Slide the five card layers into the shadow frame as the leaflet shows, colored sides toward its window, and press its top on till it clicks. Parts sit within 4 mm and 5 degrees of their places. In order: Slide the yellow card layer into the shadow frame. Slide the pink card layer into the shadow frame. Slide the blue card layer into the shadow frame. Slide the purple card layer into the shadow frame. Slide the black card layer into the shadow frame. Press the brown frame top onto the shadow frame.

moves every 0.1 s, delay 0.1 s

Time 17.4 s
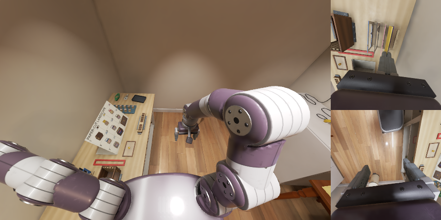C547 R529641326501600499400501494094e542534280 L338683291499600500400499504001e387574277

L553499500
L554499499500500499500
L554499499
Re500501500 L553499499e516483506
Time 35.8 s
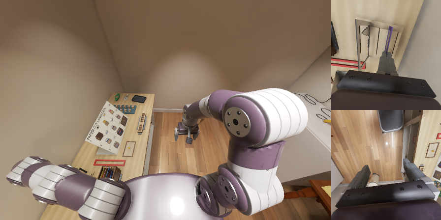C547 R529642326501600500400501494094e542535280 L327718291500600500400500504001e376612278

L501497499
L501487500
L501475500
L501462499
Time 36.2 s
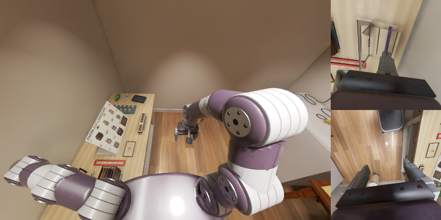C547 R529642326501600500400501494094e542535280 L327713291500600500400500504001e376607278

L502453499
L504448499
L508448499
L522458499
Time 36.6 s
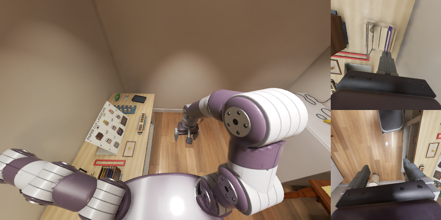C547 R529642326501600500400501494094e542535280 L328692291499600500400499504001e379588277

L538471499
L549484499
L554494500
L555500500
